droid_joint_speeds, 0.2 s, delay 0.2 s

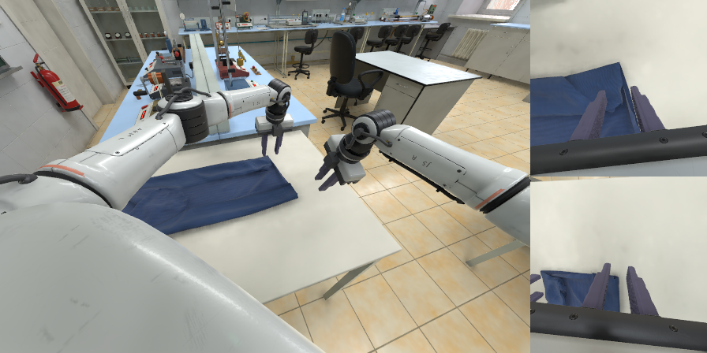R joints 84 0 -88 59 -97 71 105, 571 93 901, 17 25 -95, -69 -66 -30, 29. L joints 84 26 -89 40 -102 82 63, 653 338 874, 9 14 -99, 74 -67 -3, 44. Torso joints 365. Base. Head 32 46. Camera 139 43 1336, 59 37 -72, 53 -85 0

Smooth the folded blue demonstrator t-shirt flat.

[0.00, 0.00, 0.00, 0.01, 0.00, 0.00, 0.00, 0.77, -0.07, -0.20, -0.04, -0.32, -0.01, -0.05, -0.42, 0.61, 0.000, 0.000, 0.000, 0.00, 0.00, 0.00]
